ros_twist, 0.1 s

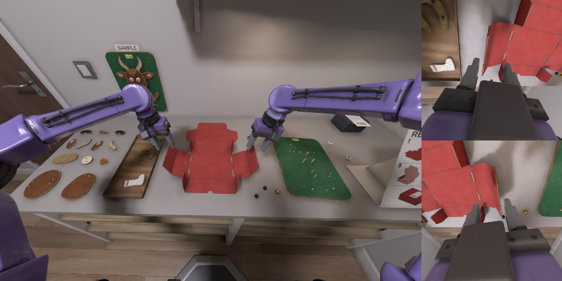R 516 -185 142, 0 17 -99, -2 -99 -17, 50. L 524 185 143, -1 -18 -98, -2 -98 18, 50. Base. Head 0 45. Camera 131 0 563, 71 0 -71, 0 -100 0

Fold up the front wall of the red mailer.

right_twist: {linear: {x: -0.030, y: 0.014, z: -0.004}, angular: {x: 0.00, y: 0.00, z: 0.00}}
right_gripper: {position: 0.050}
left_twist: {linear: {x: 0.000, y: -0.046, z: -0.004}, angular: {x: 0.05, y: -0.09, z: -0.39}}
left_gripper: {position: 0.050}
cmd_vel: {linear: {x: 0.000, y: 0.000}, angular: {z: 0.00}}
head: {pan: 0.00, tilt: 0.00}
